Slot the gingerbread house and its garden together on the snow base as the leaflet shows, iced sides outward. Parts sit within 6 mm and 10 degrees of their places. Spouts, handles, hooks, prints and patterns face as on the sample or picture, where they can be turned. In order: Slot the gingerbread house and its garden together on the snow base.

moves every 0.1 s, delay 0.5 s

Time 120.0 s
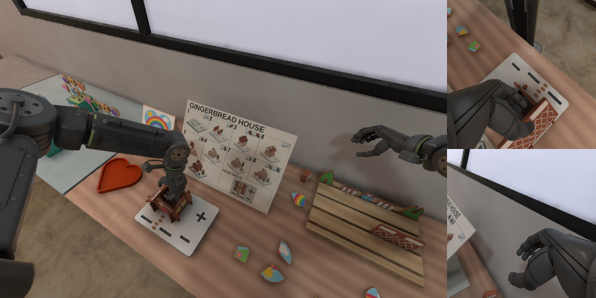C547 R596597342467588533505467594030t512518604i518560605m504560605r489561602l477562592e630559234 L452639333435572524447434553026t513480604i518441605m503442605r489441602l477440592e417550307

L504480498499495498500
L503477499498492496500
L502477500497488495500
L500477502496486494500
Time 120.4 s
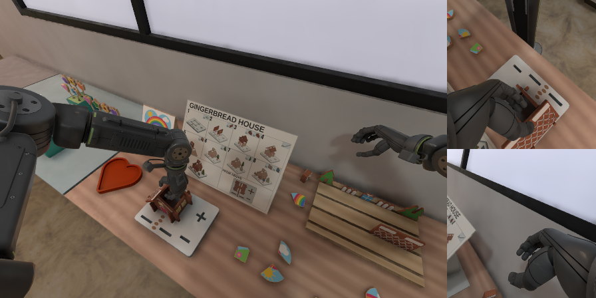C547 R596597342467588533505467594030t512518604i518560605m504560605r489561602l477562592e630559234 L453637332435572524447434553026t513480604i518442605m503442605r489441602l477440592e417549307

L498479503496484493500
L497479504496484492500
L496479505497483492500
L496478505497483492500e488494492
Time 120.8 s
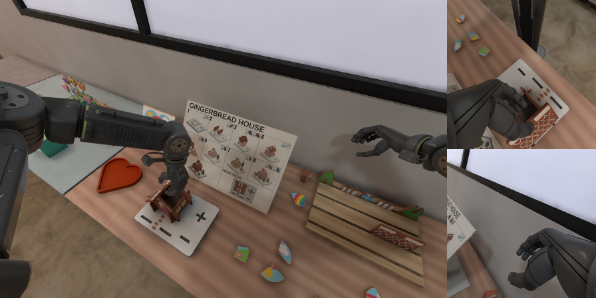C547 R596597342467588533505467594030t512518604i518560605m504560605r489561602l477562592e630559234 L454630332436574519441437551026t513480604i518442605m503442605r489441602l477440592e415546306

L496477505497483492500
L496477506497482491500
L496477505498482491500
L496477505499482491500
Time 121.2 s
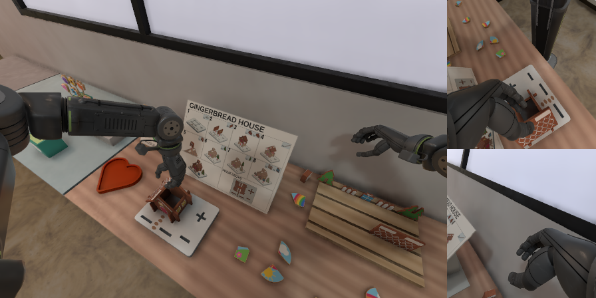C547 R596597342467588533505467594030t512518604i518560605m504560605r489561602l477562592e630559234 L454623333440580504428444541026t513480604i518442605m503442605r489441602l477440592e411544304

L496477505499482491500
L496478505499482491500
L495478505500482491500
L495478505500483491500e487496488
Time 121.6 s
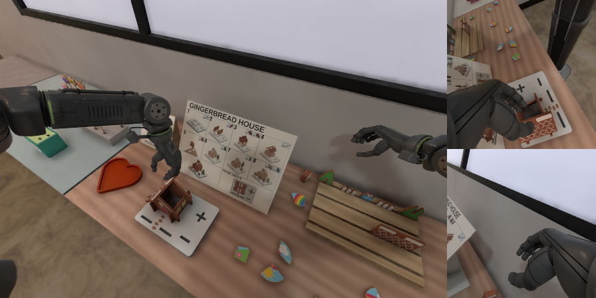C547 R596597342467588533505467594030t512518604i518560605m504560605r489561602l477562592e630559234 L454616335449586489416453527026t513480604i518442605m503442605r489441602l477440592e406543301

L495478505501483491500e487495487
L496478505501483491500
L496478504502483491500
L496478504502483491500
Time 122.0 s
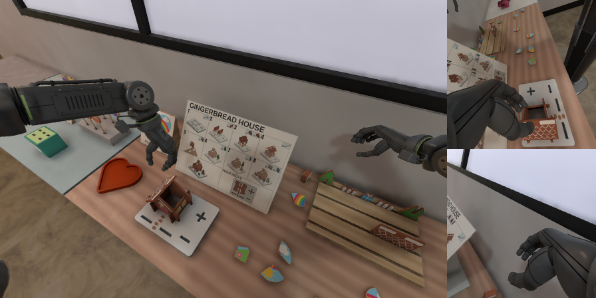C547 R596597342467588533505467594030t512518604i518560605m504560605r489561602l477562592e630559234 L453608336462590479407463508026t513480604i518442605m503442605r489441602l477440592e401542297

L495478504502483491500
L495478504502482492500
L495478504503482492500
L496478504504483492500
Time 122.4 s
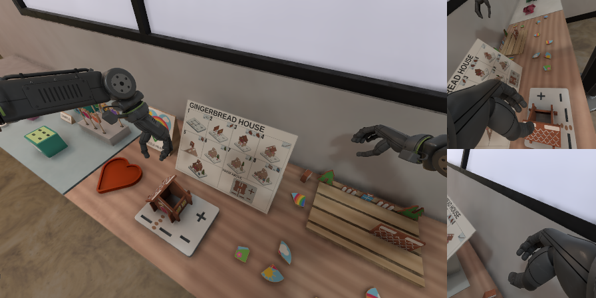C547 R596597342467588533505467594030t512518604i518560605m504560605r489561602l477562592e630559234 L452601338477594473404473488026t513480604i518442605m503442605r489441602l477440592e396540292

L495479504504483492500
L495479503504483492500
L495479503505483492500
L496479503505483493500e490498484
